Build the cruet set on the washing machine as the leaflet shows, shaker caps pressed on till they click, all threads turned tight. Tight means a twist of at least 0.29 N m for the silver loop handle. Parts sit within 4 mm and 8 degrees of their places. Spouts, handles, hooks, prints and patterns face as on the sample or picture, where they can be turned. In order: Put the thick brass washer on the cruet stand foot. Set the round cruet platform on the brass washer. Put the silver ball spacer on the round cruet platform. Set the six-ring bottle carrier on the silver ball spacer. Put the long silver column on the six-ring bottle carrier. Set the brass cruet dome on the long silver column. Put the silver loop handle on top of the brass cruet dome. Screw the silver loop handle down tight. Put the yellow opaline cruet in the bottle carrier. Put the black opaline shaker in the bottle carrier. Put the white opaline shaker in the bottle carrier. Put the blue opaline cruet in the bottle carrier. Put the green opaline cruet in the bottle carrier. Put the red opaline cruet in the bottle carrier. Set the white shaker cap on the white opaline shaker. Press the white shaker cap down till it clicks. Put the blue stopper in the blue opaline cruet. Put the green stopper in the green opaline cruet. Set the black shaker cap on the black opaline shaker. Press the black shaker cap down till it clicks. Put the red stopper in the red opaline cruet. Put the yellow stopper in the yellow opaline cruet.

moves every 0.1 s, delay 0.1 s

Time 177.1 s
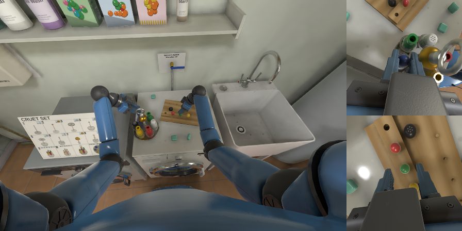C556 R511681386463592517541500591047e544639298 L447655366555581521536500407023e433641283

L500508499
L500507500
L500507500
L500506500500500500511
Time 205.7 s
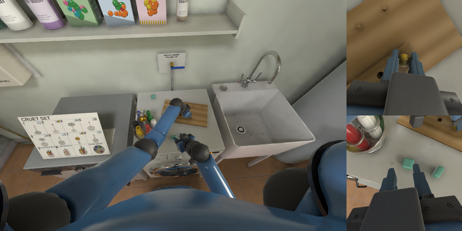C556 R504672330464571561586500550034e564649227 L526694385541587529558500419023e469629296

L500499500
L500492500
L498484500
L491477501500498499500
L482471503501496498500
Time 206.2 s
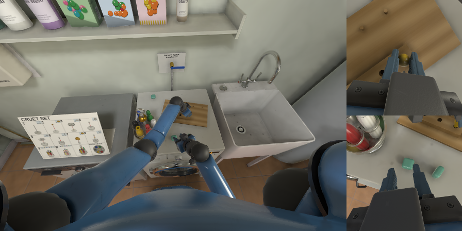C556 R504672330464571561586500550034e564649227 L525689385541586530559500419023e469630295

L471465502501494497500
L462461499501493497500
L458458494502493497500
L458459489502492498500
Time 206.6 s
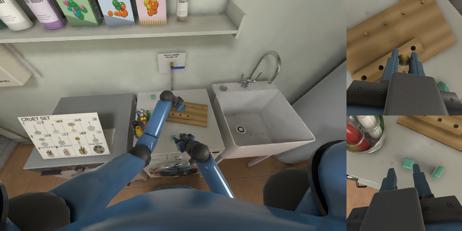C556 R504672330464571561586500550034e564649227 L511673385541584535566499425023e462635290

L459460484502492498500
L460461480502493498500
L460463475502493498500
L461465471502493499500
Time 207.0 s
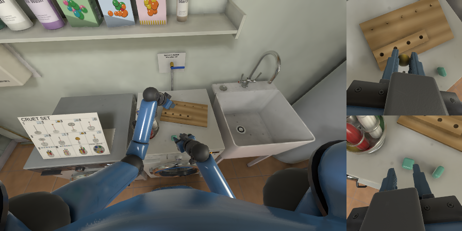C556 R504672330464571561586500550034e564649227 L493655377539581543574499433023e454642283

L463467468502493499500
L464468465502493499500
L465472461502493500500
L464477459501492501500
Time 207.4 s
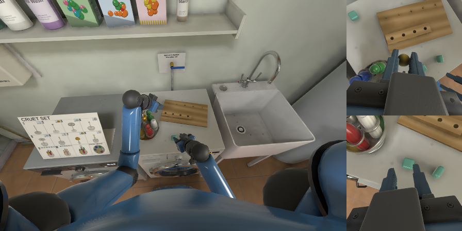C556 R504672330464571561586500550034e564649227 L477641362536579550581501442023e449646274

L461490461499492501500
L458504466497491502500
L459521476494492503500
L463533485492493503500
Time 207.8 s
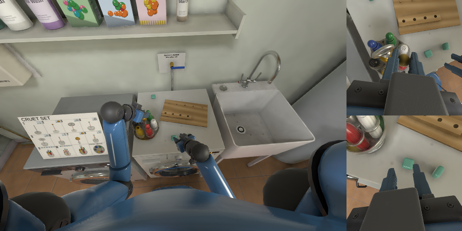C556 R504672330464571561586500550034e564649227 L460638346527580553588502453023e444650263

L471535492493495503500
L480530496494497502500
L489522497496498501500
L495515498
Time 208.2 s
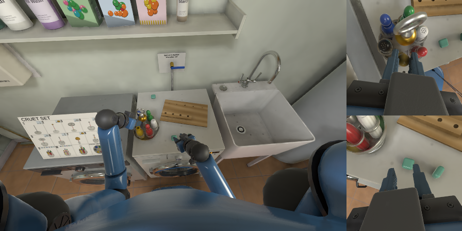C556 R505672330464571561586500550034e564649227 L448652342522586546591499458023e442652254

L498508499
hold
L500499500
hold
hold
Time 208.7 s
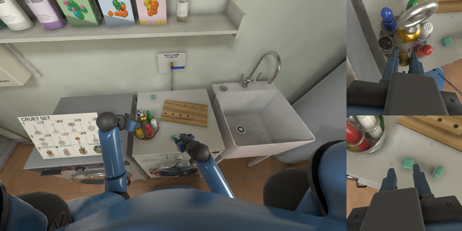C556 R504672330464571561586500550034e564649227 L448655342521587546591500459023e443652251

hold
L501503500500499501500
L501507501
L500508501
L500508500499500500500
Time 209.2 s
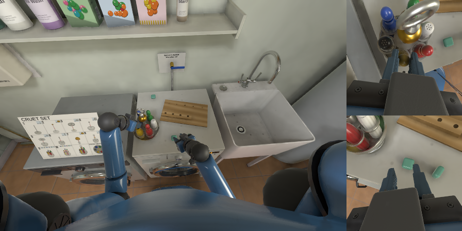C556 R504672330464571561586500550034e564649227 L448657342520587546591501460023e443652251

L500508499
L500507499500500500511
L500504500
hold
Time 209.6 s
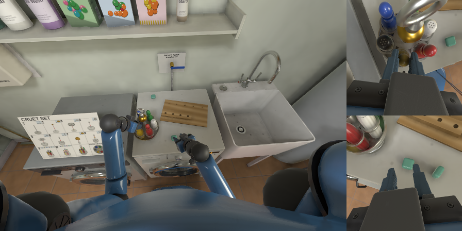C556 R504672330464571561586500550034e564649227 L448660342520587545591500460023e443652249

hold
hold
hold
hold
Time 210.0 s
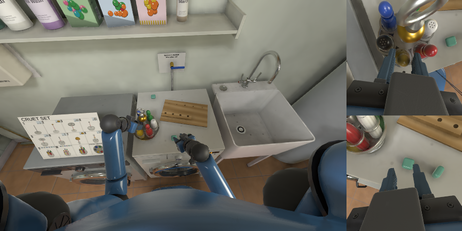C556 R504672330464571561586500550034e564649227 L448661342520587545591500460034e443652249

hold
R506500503500502500500 L499493497
R512500507500504500500 L497487494
R521500510500507500500 L490484494501498500500
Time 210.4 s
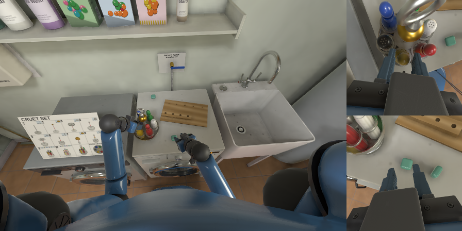C556 R506672331465571562587500549034e564649227 L447659341520587545591500460034e443652249

R528500513500510500540 L481483495503495500500
R529499513500510500540 L467485496505491500500
R525499510500509500540 L454489497507487500500
R519500507500507500540 L445490496508484501500
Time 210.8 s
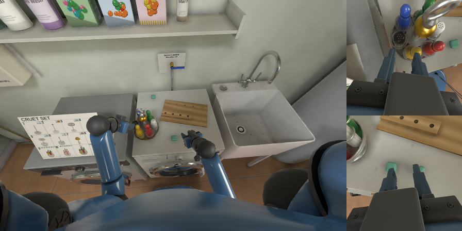C556 R518672336474571565593501537034e561649225 L436652339515584552595502469034e442652248

R512500504501504499540 L443490492508483502500
R506499502501502499540 L446490489508484503500
R502500500500501500530 L451491487508485503540
L460492487506488503540
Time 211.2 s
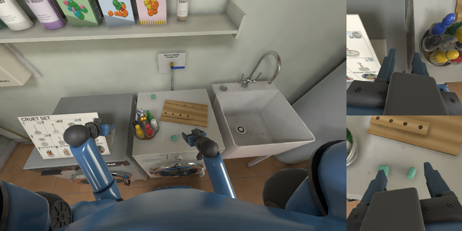C556 R522672338478570567595500531079e559649225 L412648335499577564600507493034e442653244

R500500500 L469493488504490502540
L478495492503492502540
L486497494502495502540
L493498497501498501540
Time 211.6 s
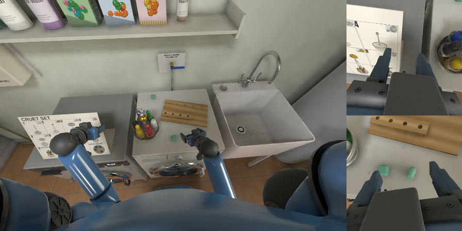C556 R522672338478571567595500531094e559649225 L400645331488573567599510507057e443653241

L498499499501499500530
L500500500
hold
hold
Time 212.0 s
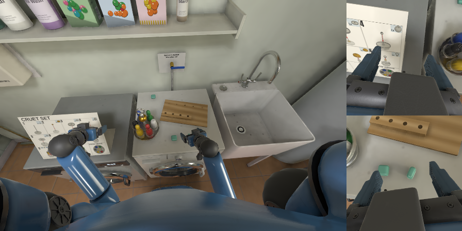C556 R522672338478571567595500531094e559649225 L399645330487572568599510509093e444653240

hold
hold
L500500500
hold
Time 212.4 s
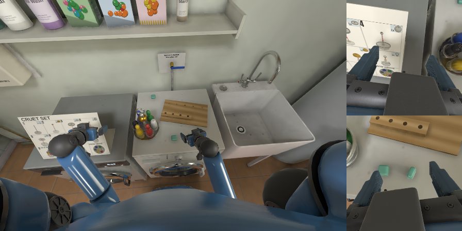C556 R522672338478571567595500531094e559649225 L399645330487572568599510509094e444653240

hold
hold
hold
hold
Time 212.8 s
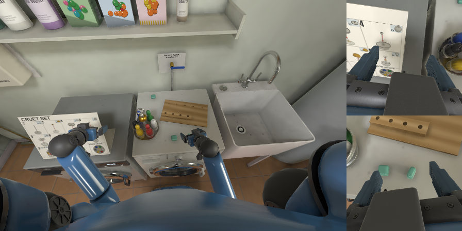C556 R522672338478571567595500531094e559649225 L399645330487572568599510509094e444653240

done
